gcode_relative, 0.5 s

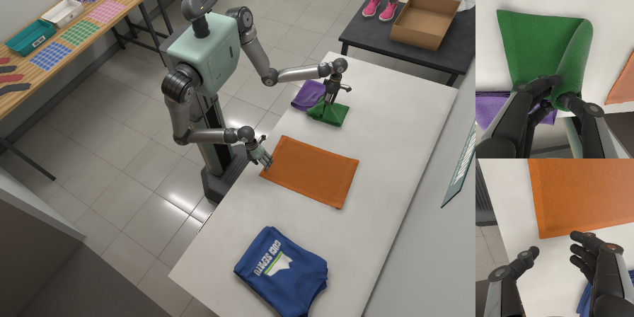R 394 -170 909, 26 1 -97, 97 4 26, 50, tips 0 -35 145, 23 33 147, 0 33 146, -23 33 147. L 515 356 903, -8 -20 -98, 5 -98 20, 3, tips 0 10 144, 23 1 144, 0 -10 147, -23 4 143. Base. Camera 886 -814 2266, -38 38 -84, 83 53 -14

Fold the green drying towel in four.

T1 G91 G1 X0.0 Y0.3 Z0.1 A0.0 B0.0 C0.0 S50.4
T2 G91 G1 X-0.2 Y43.4 Z-21.5 A-8.3 B1.4 C0.0 S0.0
